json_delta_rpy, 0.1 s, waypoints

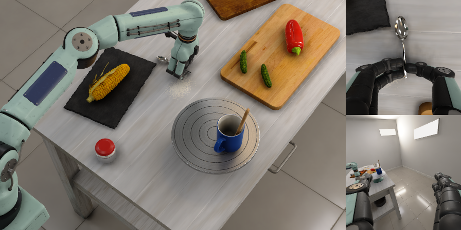R 467 -70 1231, 49 86 -12, 84 -51 -20, 152, tips 0 -92 177, 15 90 178, -15 90 178. L 146 928 867, -8 -6 -99, -10 99 -5, 0, tips 0 14 158, 15 -8 160, -15 -9 160. Camera 917 -7 2462, -36 41 -84, 78 62 -3

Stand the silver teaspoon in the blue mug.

{"right": {"position": {"x": 0.0, "y": -0.5, "z": 0.0}}, "left": {"position": {"x": 0.1, "y": 0.3, "z": 32.6}, "thumb": {"thumb_x": 0.0, "thumb_y": -2.4, "thumb_z": -1.3}, "index": {"index_x": 0.0, "index_y": 1.1, "index_z": -0.8}, "middle": {"middle_x": 0.0, "middle_y": 0.4, "middle_z": -0.5}}}
